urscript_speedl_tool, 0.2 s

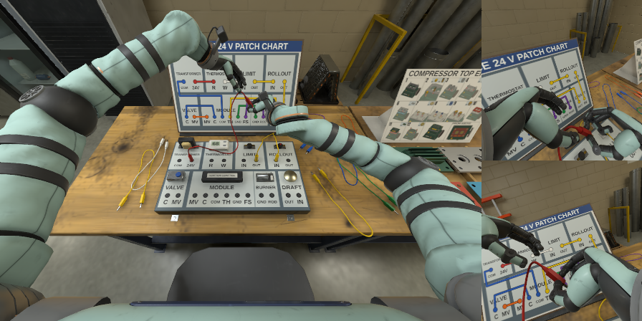R 31 332 464, -77 47 44, 50 0 87, 3, tips 15 28 91, 15 47 91, 5 38 53. L -1 279 488, 57 77 -28, -20 -20 -96, 42, tips 13 -12 104, 20 -67 105, 5 -67 105. Base. Head 0 49. Camera 568, 0 81 58, 100 0 0

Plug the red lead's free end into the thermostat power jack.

speedl(in_tool([0.000, 0.000, 0.000, 0.00, 0.00, 0.00]), a=5) # right
rq_move(254) # right
set_thumb([0.000, 0.000, 0.000]) # right
set_index([0.000, 0.000, 0.000]) # right
set_middle([0.000, 0.000, 0.000]) # right
speedl(in_tool([-0.001, 0.020, 0.073, 0.20, 0.05, -0.05]), a=5) # left
rq_move(137) # left
set_thumb([-0.001, -0.028, 0.000]) # left
set_index([0.000, 0.011, 0.000]) # left
set_middle([0.000, 0.010, 0.000]) # left
set_base([0.000, 0.000, 0.00])
set_head([0.00, 0.00])
